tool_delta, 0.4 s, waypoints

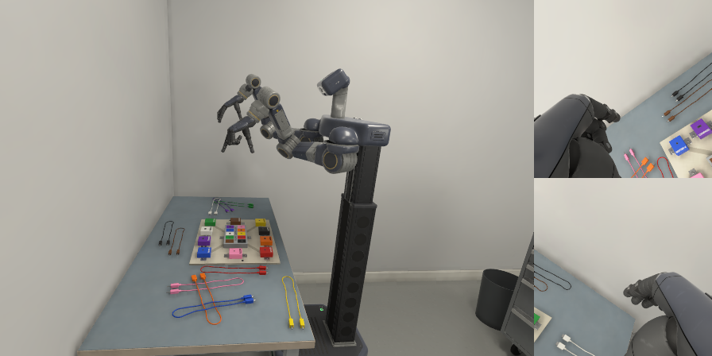R -186 132 1543, 0 100 0, -99 0 -11, 96, tips 15 -12 123, 21 106 124, 4 104 125, -13 106 122, -28 104 102. L -106 208 1127, 0 100 0, 99 0 11, 71, tips 15 12 123, 15 -104 124, 6 -44 74, -10 -40 68, -21 -39 61. Base. Camera 1485, 1 27 96, 100 -5 0

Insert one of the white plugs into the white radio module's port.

R500500500500500500476i494500500m502440452r503433448l507434464 L500500500500500500501t500500500i501498500m500500500r500500499l500500499 B500499500
